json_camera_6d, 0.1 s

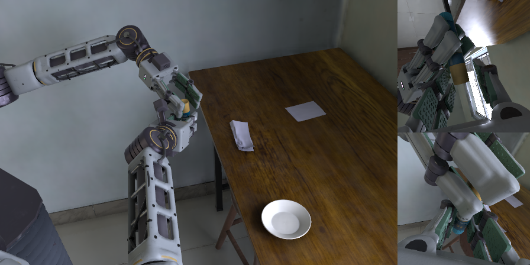R -32 -28 976, 31 -28 91, 95 14 -27, 22. L -30 -74 931, 63 70 -33, 75 -44 49, 43. Camera 719, -6 -77 -63
{"right": {"position": [-0.032, -0.028, 0.976], "rotation": [0.054, -0.949, -0.311, 0.951, 0.144, -0.275], "gripper": 0.022}, "left": {"position": [-0.030, -0.074, 0.931], "rotation": [-0.196, 0.553, 0.810, 0.753, -0.444, 0.486], "gripper": 0.043}}

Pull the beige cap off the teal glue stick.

{"right": {"position": [-0.032, -0.028, 0.975], "rotation": [0.054, -0.949, -0.311, 0.951, 0.144, -0.275], "gripper": 0.000}, "left": {"position": [-0.030, -0.074, 0.931], "rotation": [-0.189, 0.553, 0.811, 0.753, -0.449, 0.482], "gripper": 0.003}}
